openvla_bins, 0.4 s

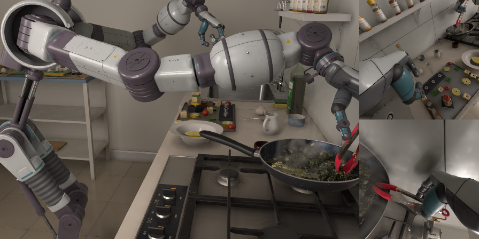R 398 33 755, -22 90 -38, 95 11 -30, 22, tips 20 33 153, 30 76 153, 6 75 152. L 146 -336 1589, -7 98 17, -90 -14 42, 7, tips 24 -38 133, 26 -78 135, 9 -54 93. Base. Camera 480, 0 -95 -32

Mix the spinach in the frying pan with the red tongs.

117 144 153 136 129 125 16 129 128 128 128 128 128 128 128 128 128 128 128 128 128 128 16 128 128 128 128 128 128 128 128 128 128 128 128
